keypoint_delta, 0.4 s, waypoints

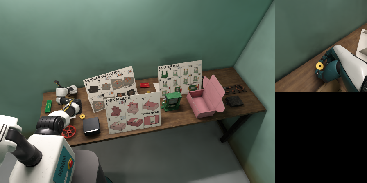R -558 1296 1044, -29 90 33, 74 -1 67, 10, tips 15 28 124, 15 64 125, 6 43 71, -10 40 64, -21 39 57. Base. Camera 1319, 3 77 63, 100 -3 0

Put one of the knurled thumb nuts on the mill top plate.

R469433476508504497489503487t501510498i501491498m500500495r500500496l501501497 B500500500
